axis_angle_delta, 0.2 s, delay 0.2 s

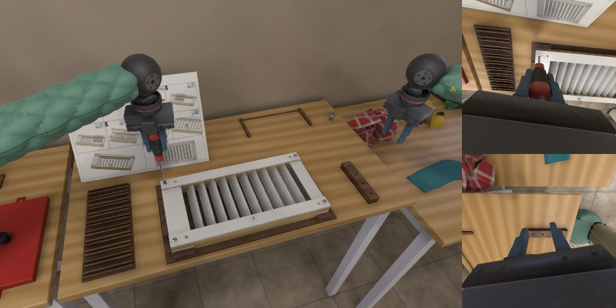R 643 -477 161, 0 0 -100, -97 -23 0, 44. L 741 214 207, 0 1 -100, -15 -99 -1, 29. Base. Camera 139 193 736, 68 -21 -70, -29 -96 1

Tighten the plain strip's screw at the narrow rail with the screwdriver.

right position: -0.1 0.0 0.1
left position: -0.1 -1.7 3.9; rotation: -0.02 0.00 1.00 10.8; gripper: 0.0
base: 0.0 0.0 0.0
